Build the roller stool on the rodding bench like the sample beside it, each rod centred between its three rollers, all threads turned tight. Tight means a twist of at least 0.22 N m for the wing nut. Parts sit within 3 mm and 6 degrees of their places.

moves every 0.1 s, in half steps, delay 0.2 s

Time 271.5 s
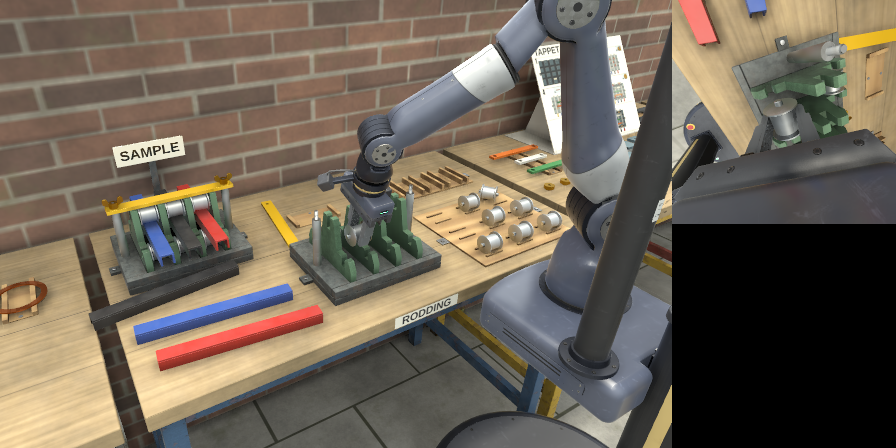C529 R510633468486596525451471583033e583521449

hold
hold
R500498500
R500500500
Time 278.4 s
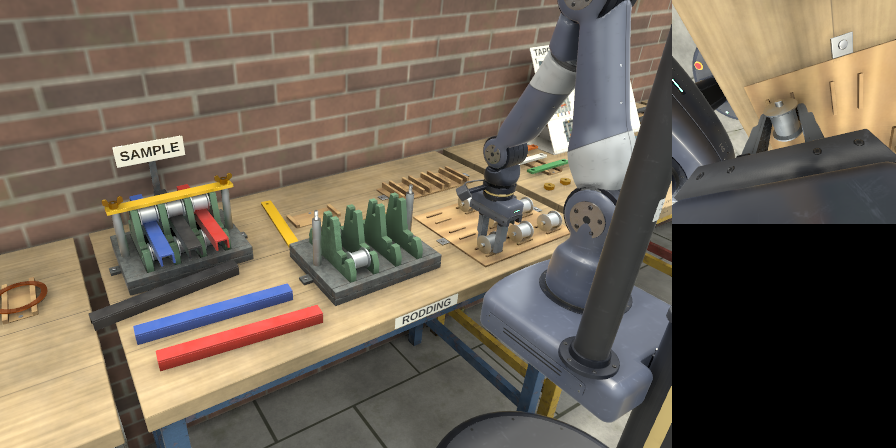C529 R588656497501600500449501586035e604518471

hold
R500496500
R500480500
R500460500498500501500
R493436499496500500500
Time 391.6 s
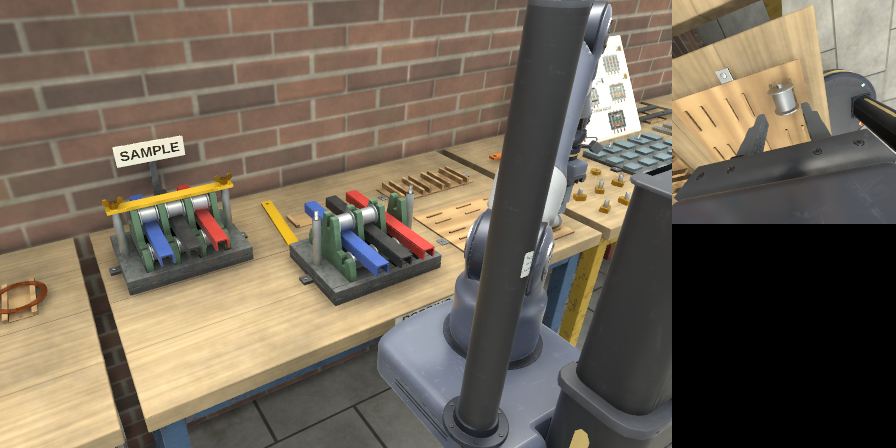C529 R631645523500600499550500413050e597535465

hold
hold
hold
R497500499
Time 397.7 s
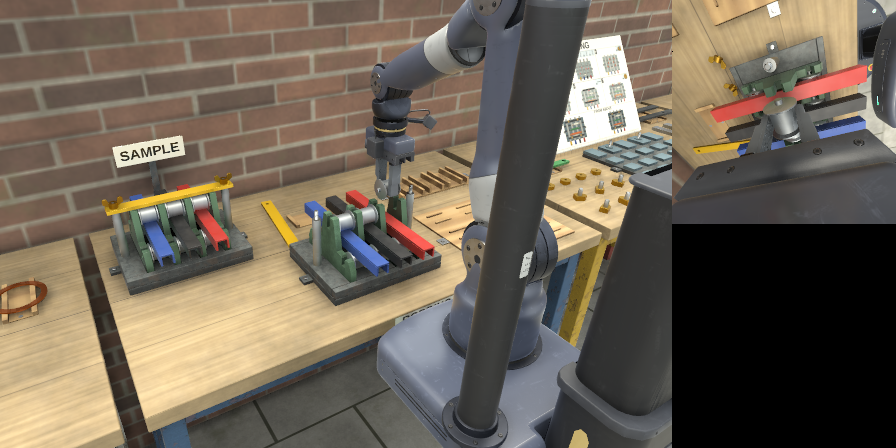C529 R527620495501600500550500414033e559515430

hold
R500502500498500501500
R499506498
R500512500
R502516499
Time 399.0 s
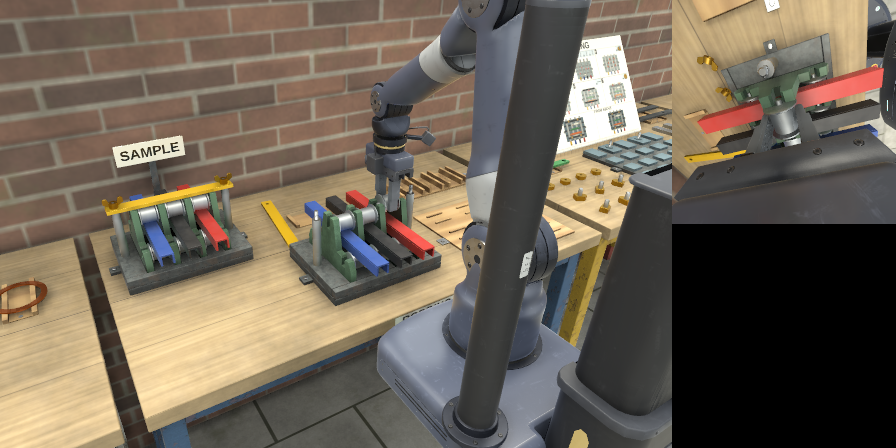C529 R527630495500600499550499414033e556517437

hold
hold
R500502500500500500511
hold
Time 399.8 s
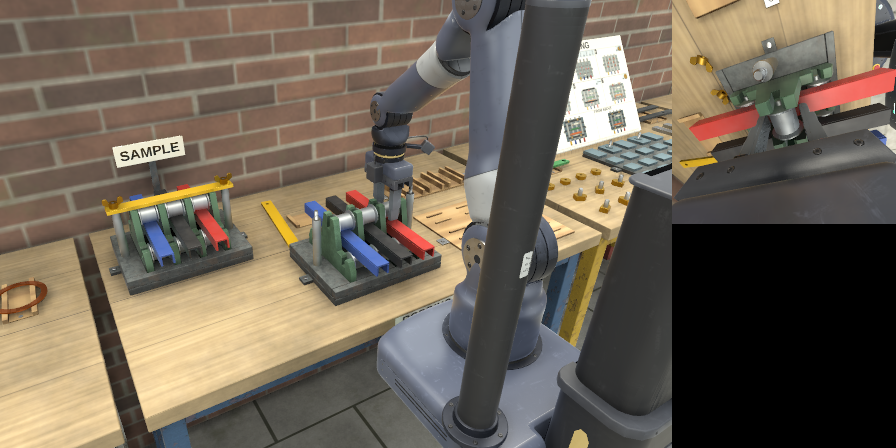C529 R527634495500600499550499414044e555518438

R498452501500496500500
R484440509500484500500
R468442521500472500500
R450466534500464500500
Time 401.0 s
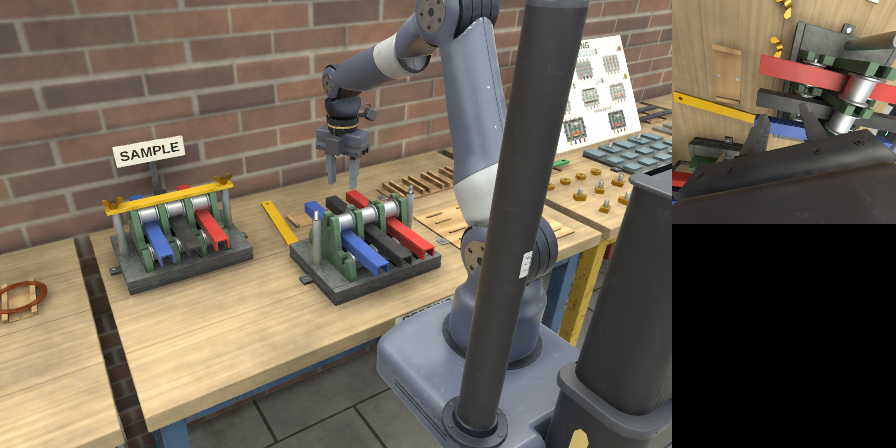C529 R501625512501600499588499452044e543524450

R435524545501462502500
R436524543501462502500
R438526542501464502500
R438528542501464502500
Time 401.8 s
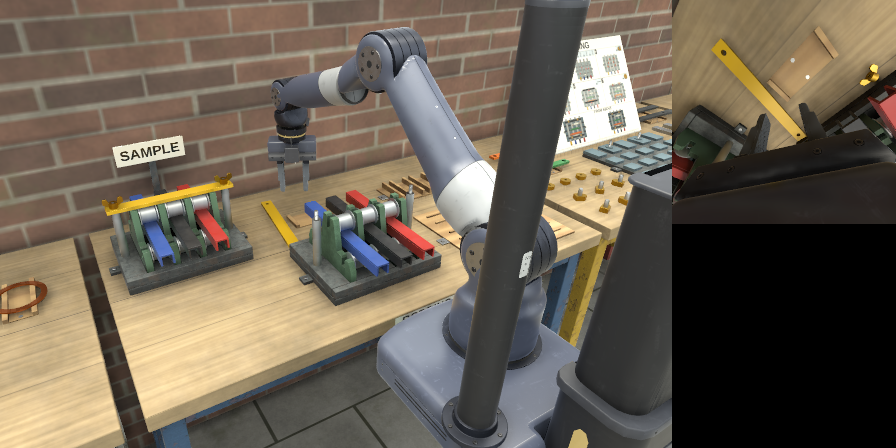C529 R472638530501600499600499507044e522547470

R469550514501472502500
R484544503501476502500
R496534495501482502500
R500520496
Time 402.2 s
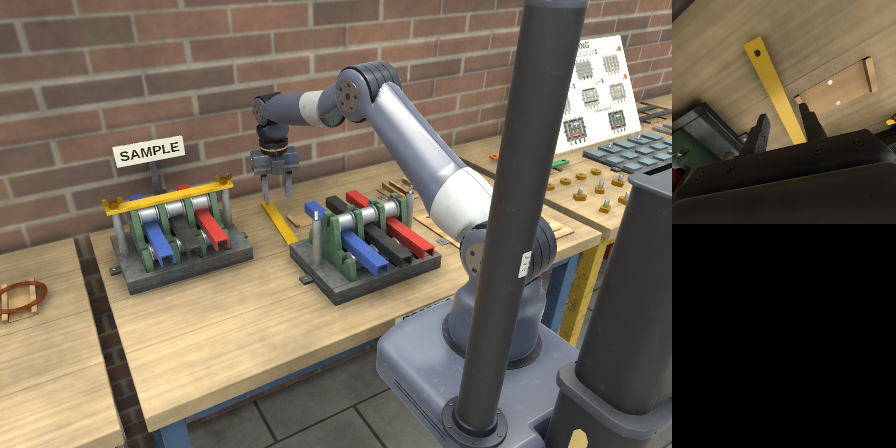C529 R461650536501600500594499533044e514563476

R501506497500498500500
hold
hold
hold
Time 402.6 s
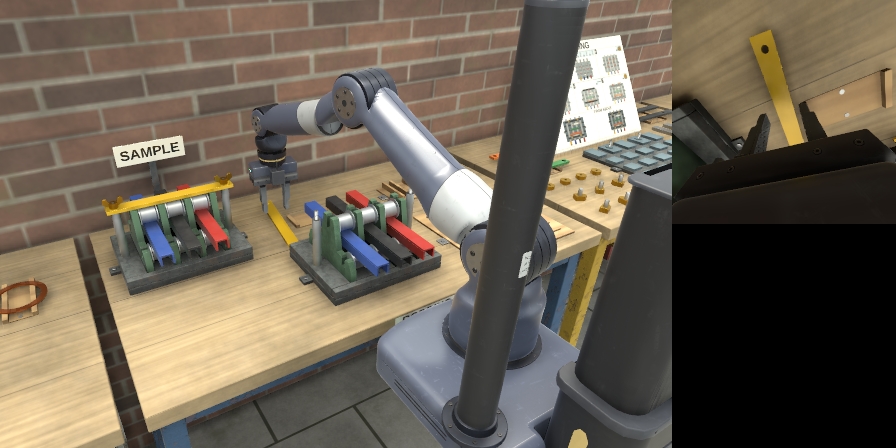C529 R461654535501600500592499539044e513563476

hold
R504496498
hold
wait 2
R502498499500500500487
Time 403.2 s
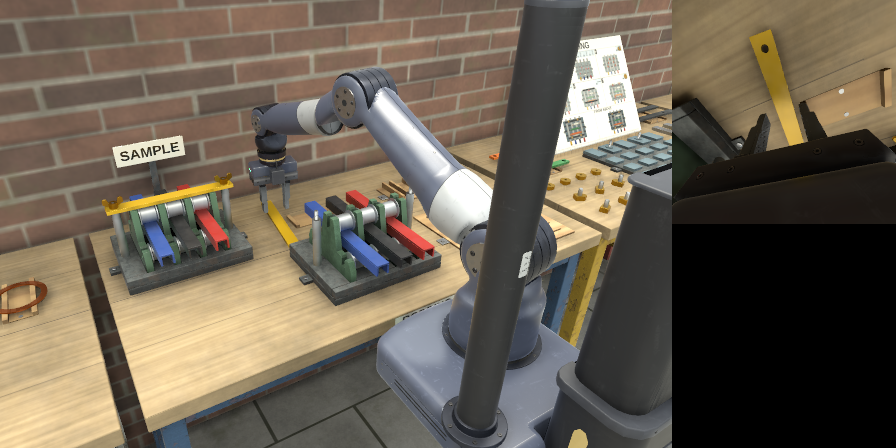C529 R461653535501600500592499539044e513563476

hold
hold
hold
R505506491
R512520479
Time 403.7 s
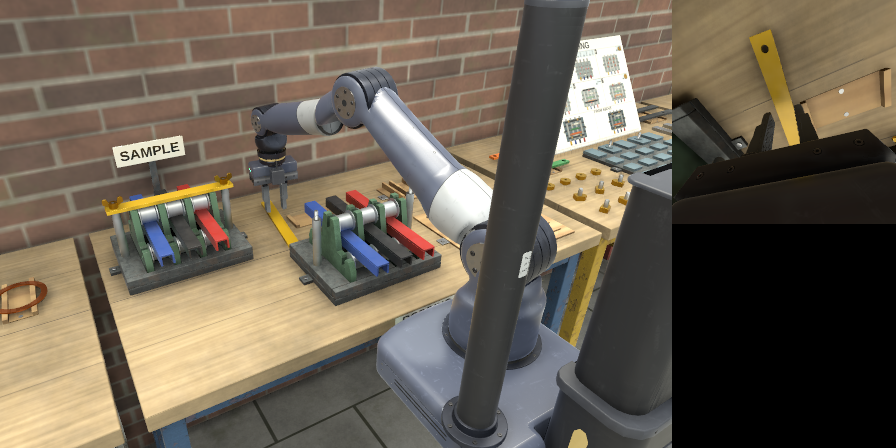C529 R461653535501600500592499539031e513563476

R513526472501500502500
R513524472
R512520477
R510516482
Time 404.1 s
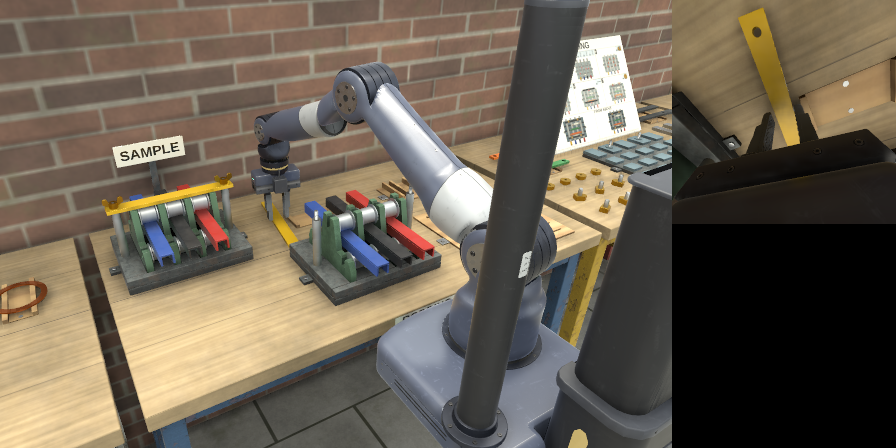C529 R463658531500600500592500539031e514561474

R508508488
R506502493
hold
hold
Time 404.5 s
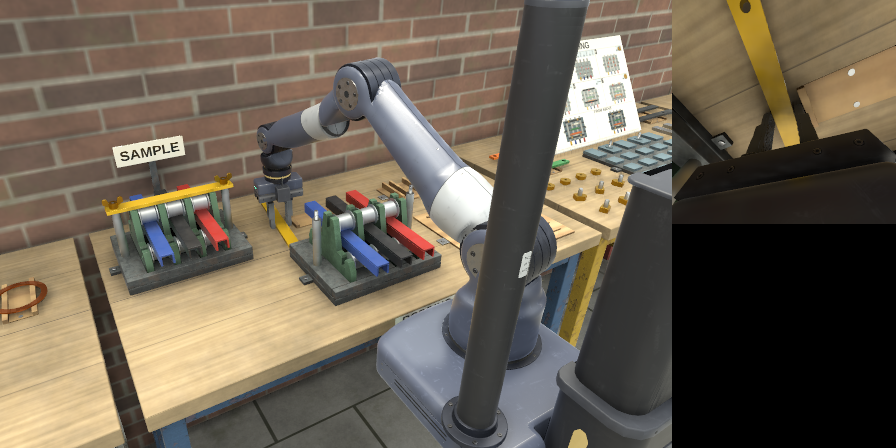C529 R465661527500600500592500539031e514559473

R502498499500500500469
hold
hold
hold
R502496499
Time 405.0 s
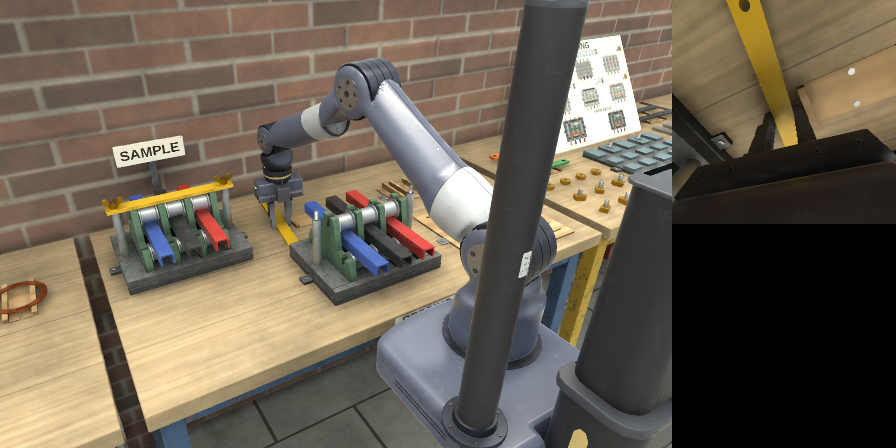C529 R465661527500600500592500539028e514558473

R502478499500502500500
R504456498500508500500
R504432498500520500500
R508418494500530500500
R513414490500536500500
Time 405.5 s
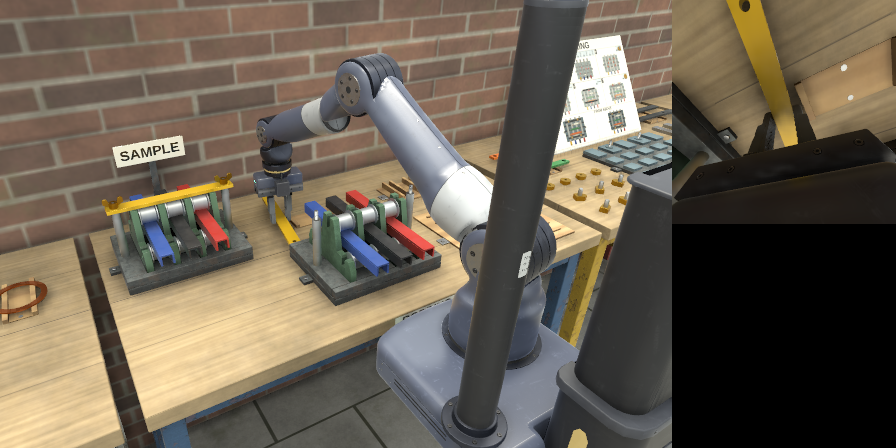C529 R465655527501600500594500535028e515556472

R519418485500536500500
R527424481500536500500
R535428475500538500500
R542436467500538500500
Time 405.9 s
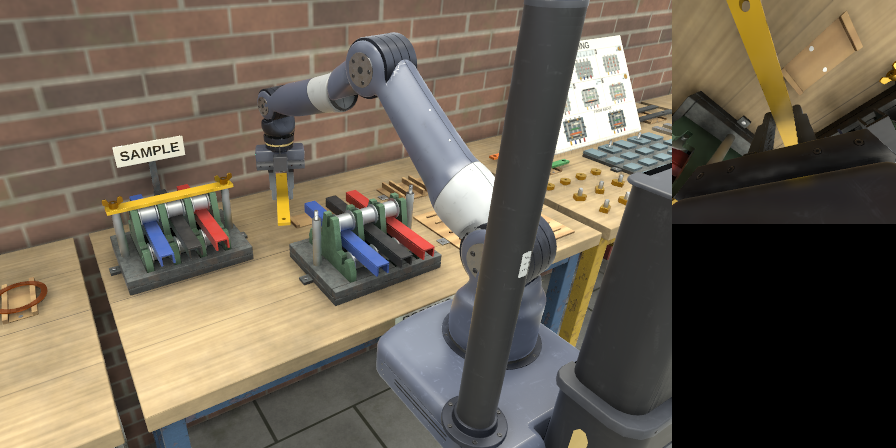C529 R468638525501600500600499508028e520547467

R546442461500536500500
R552452459500534500500
R556458454500536500500
R560466453500536500500
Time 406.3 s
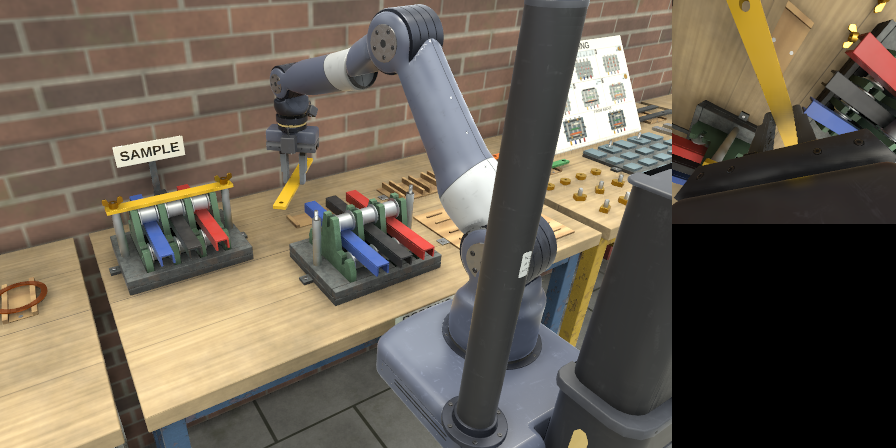C529 R478624517500600500597500476028e530533457

R562472452500536500500
R563480451499536498500
R563482449500536500500
R563482449500536500500
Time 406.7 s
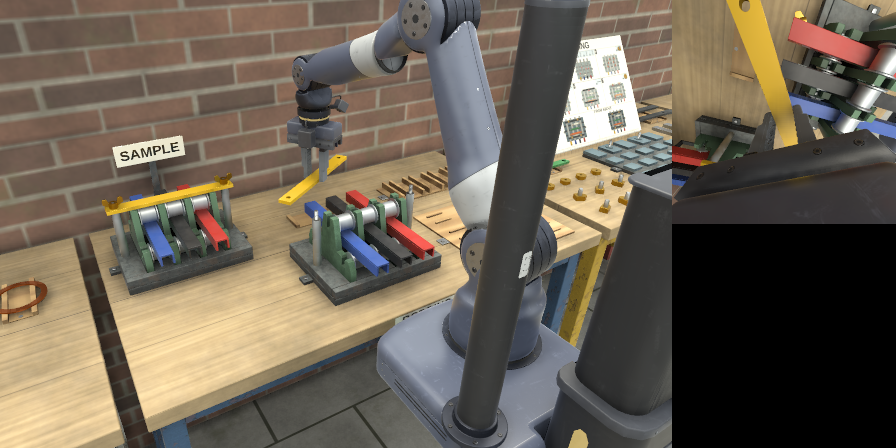C529 R490619508500600500588500453028e538525449

R563482449500536500500
R563482451500536500500
R560484453497536499500
R555492457497532499500
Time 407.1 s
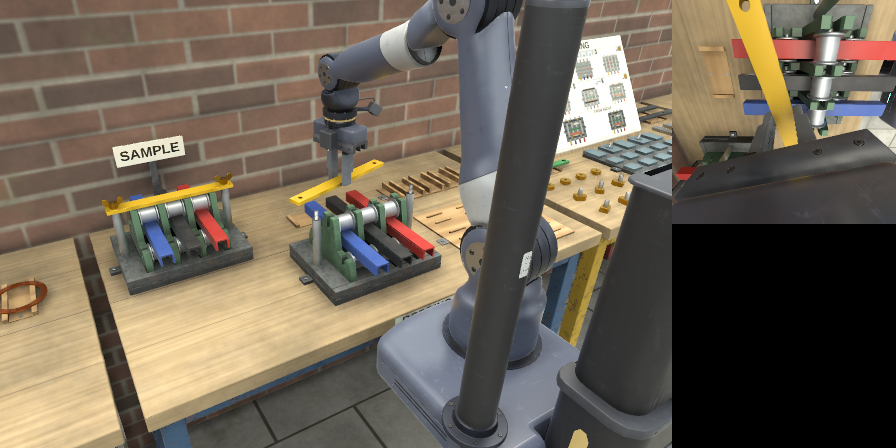C529 R503616497500600501572500430028e549519438

R545500464500526500500
R529510478500518500500
R517518488500512500500
R506514495500506500500
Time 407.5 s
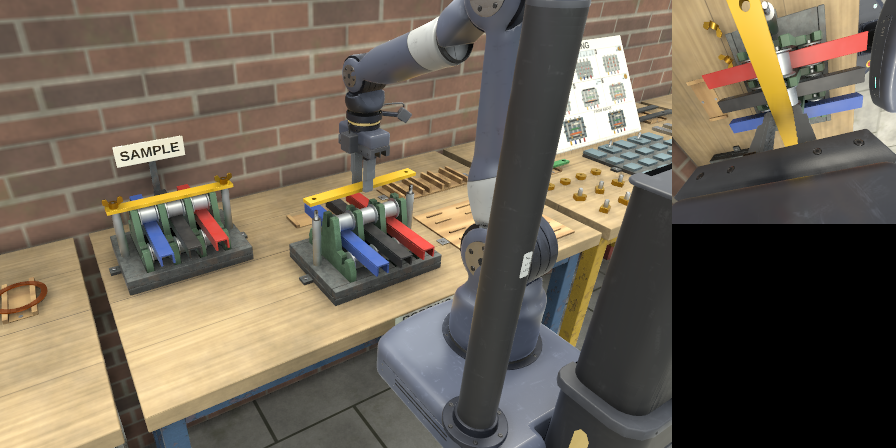C529 R514615488500600500554500416028e557515428

R502502499
hold
hold
hold
hold
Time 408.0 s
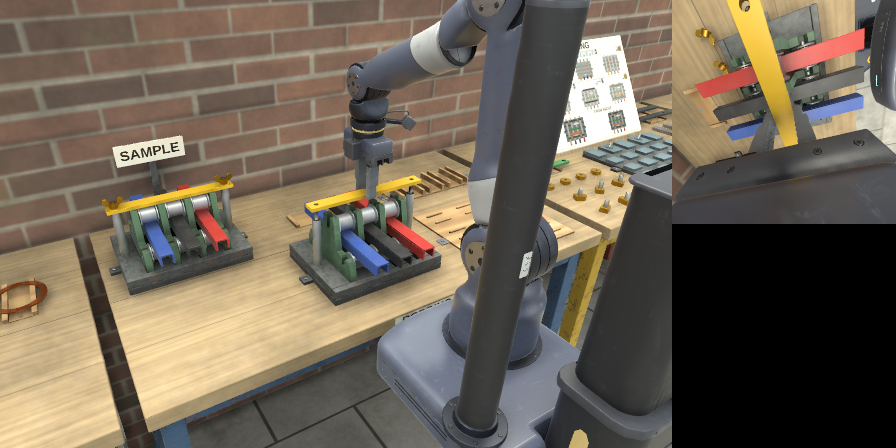C529 R515618488500600500551500414028e558515428

hold
R500498500
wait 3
R502500499
R502504499500502500500
R502506499
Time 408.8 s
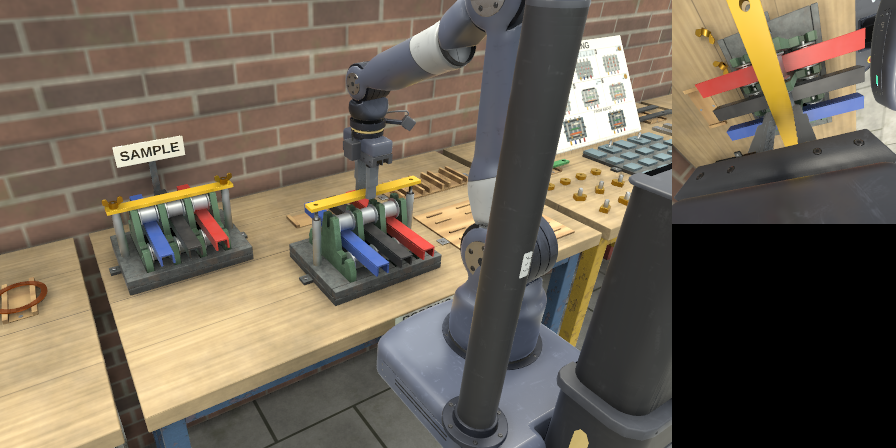C529 R515618488500600500551500414028e557515428

R502506499
R502508499
R500510500
R500510500
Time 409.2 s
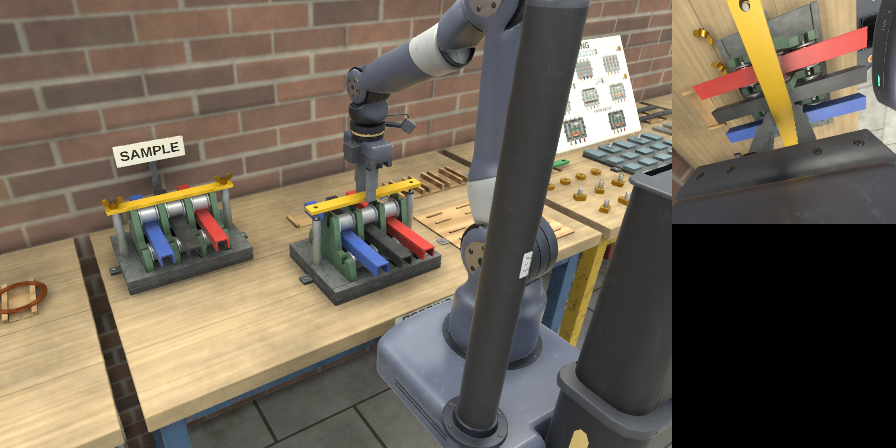C529 R515620488501600500550500413028e557515429

R502510499
R502510499
R502508499
R502504499
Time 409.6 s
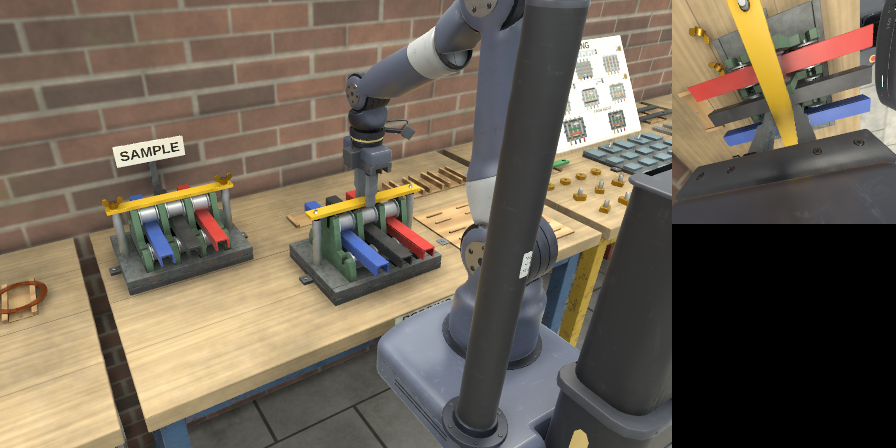C529 R515623487501600500550500413028e556516430

hold
hold
R502500499500500500520
hold
hold
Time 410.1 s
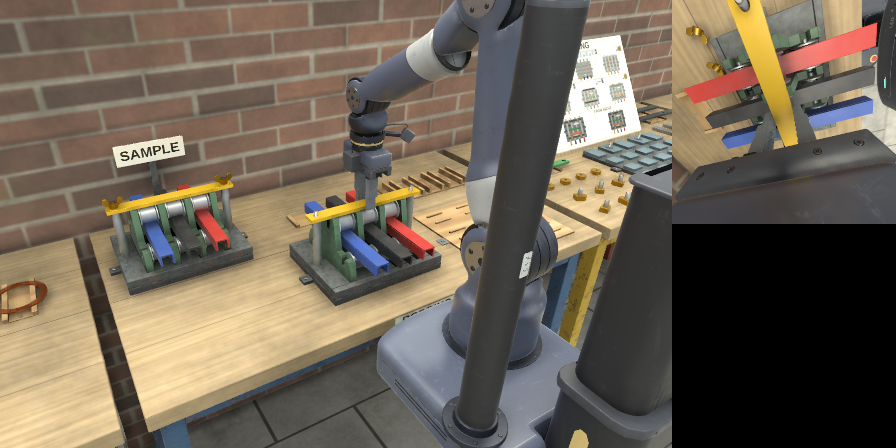C529 R515624487500600500550500413028e555516431

hold
hold
hold
R500488500
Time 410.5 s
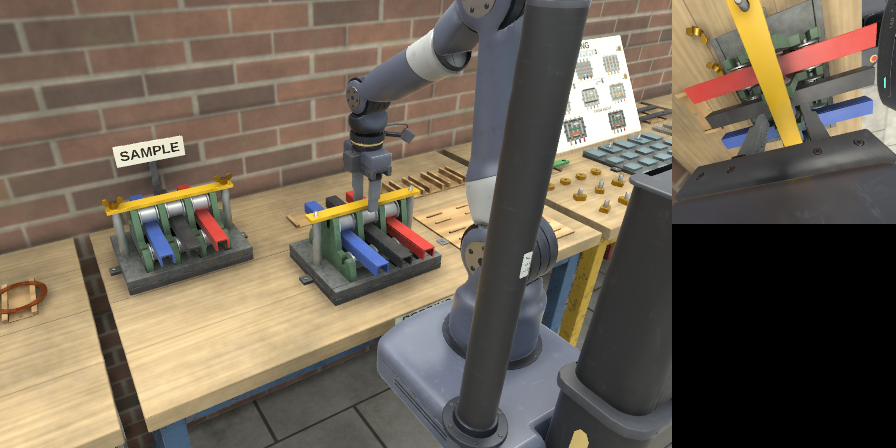C529 R515624487501600500550500413048e555516431

R502466499
R506456513499504494500
R510458537497514484500
R513478558494520477500
R515502570493522475500
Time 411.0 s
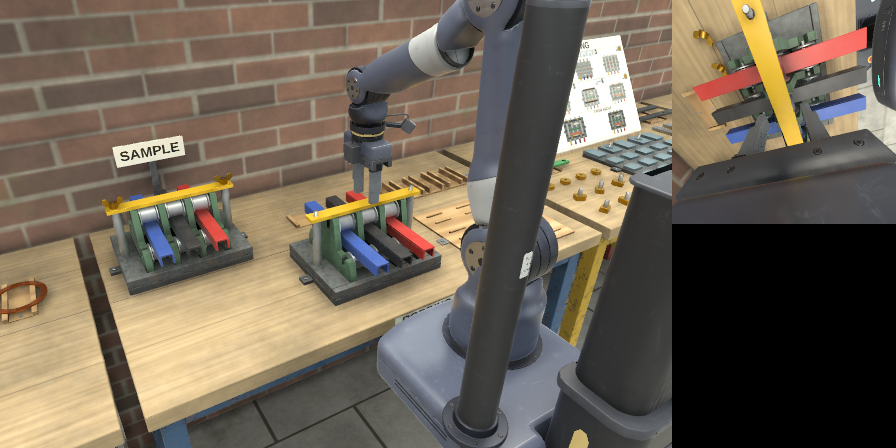C529 R516618488502600500549499413048e557515429

R517522576495524476500
R516528574497524475500
R517530571499522474500
R517532571500522476500
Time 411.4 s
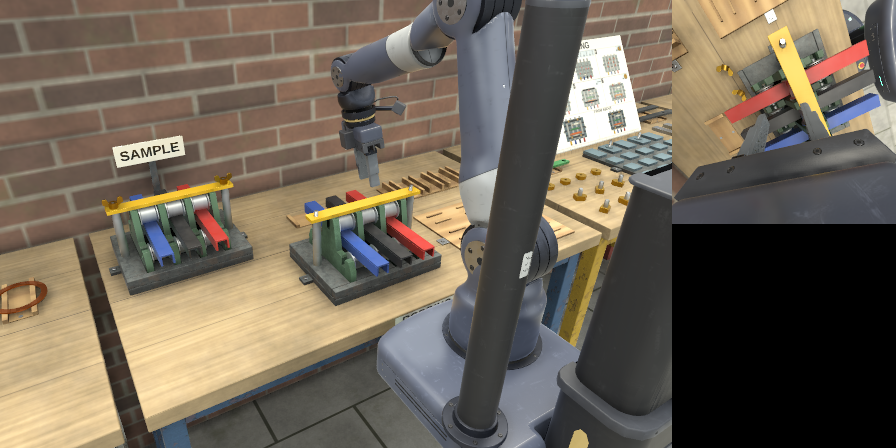C529 R518618503520598494532487406048e548520444

R517534571502522475500
R516536569502522475500
R517540565504522474500
R519546560504522474500
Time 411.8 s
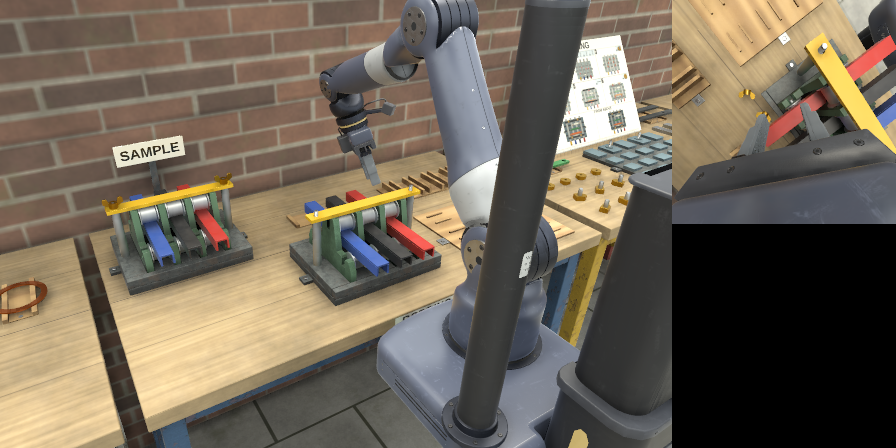C529 R522625519537592488513482402048e539531461

R520552553504522476500
R520558544506522475500
R518560534507520477500
R514554520506516480500
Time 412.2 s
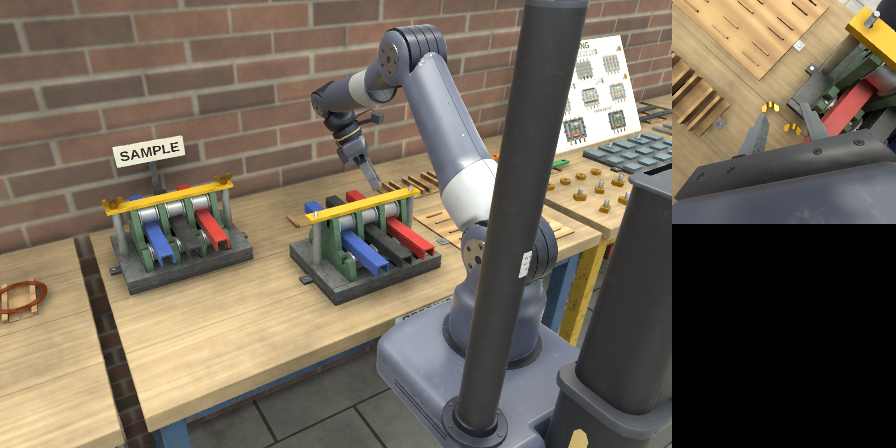C529 R525636532551584482493484402048e533547476

R512546508504512485500
R510538502503510488500
R507524501503508492500
R504508498
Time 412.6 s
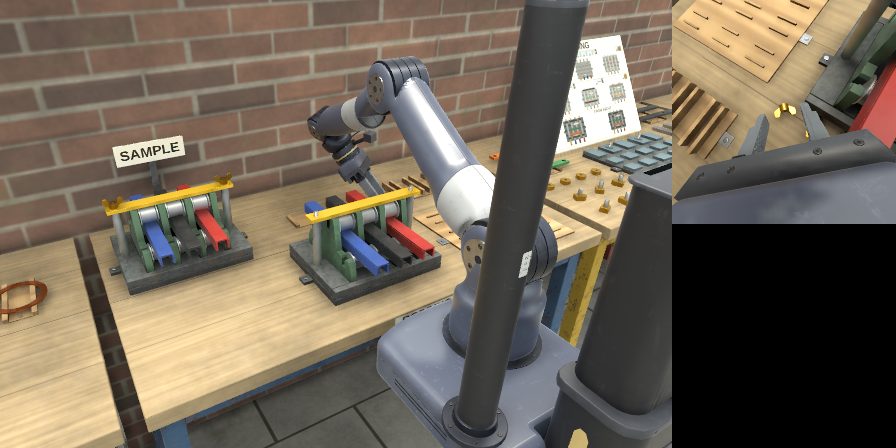C529 R528648537561576478478490403048e528561485

hold
hold
hold
R507512497
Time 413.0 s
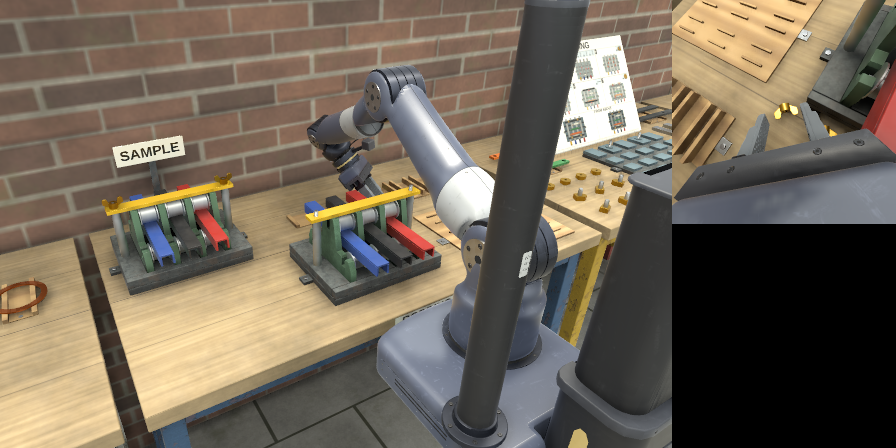C529 R529651538563574477474492404048e528564487

R515524495500498500500
R518526496
R514522496
R510518498502500499500
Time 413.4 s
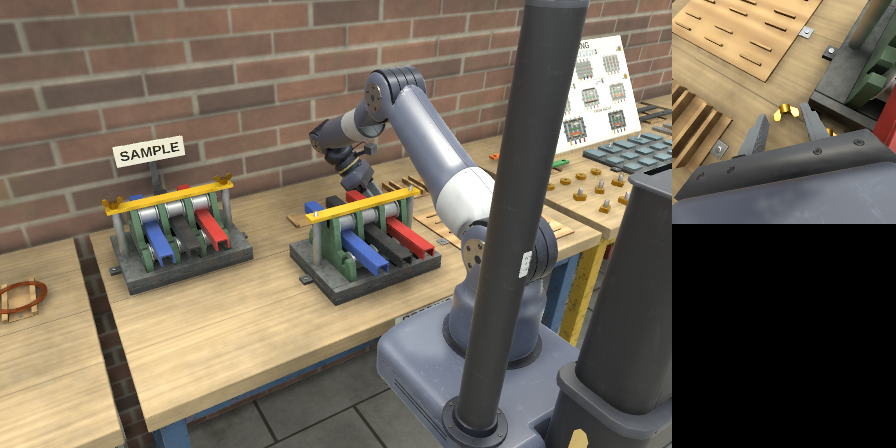C529 R531654537564574477475492404048e528565487

R510514498
R507508497
hold
hold
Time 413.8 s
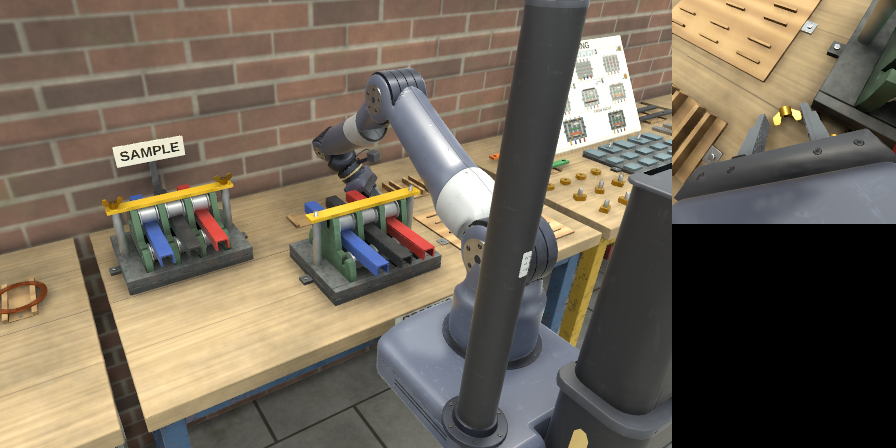C529 R533658537564574478475493403048e528566488

hold
R500498500500500500460
R500498500500500500460
R502500499500500500460
R502500499500500500460
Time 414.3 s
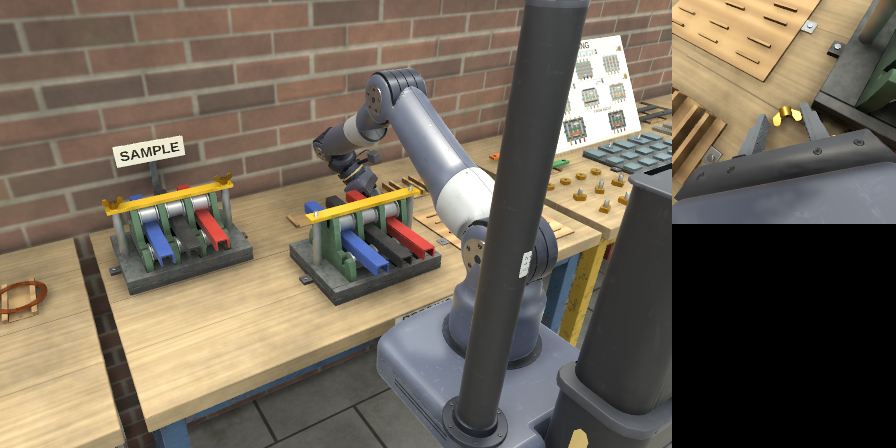C529 R533658537564574478475493403043e528566488

hold
hold
R501488497499498503500
R501470497498498505500
R498450495494498511500
